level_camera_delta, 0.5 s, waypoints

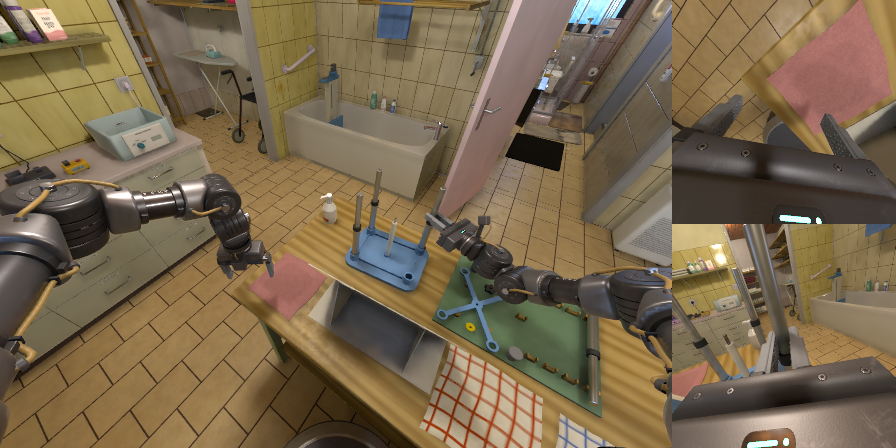R 301 535 575, -55 -3 84, 84 0 55, 16. L -252 622 420, 0 100 0, 100 0 5, 110. Base. Camera 730, 0 70 71, 100 0 0

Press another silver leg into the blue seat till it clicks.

R500521500499501499484 L500500500 B500500500
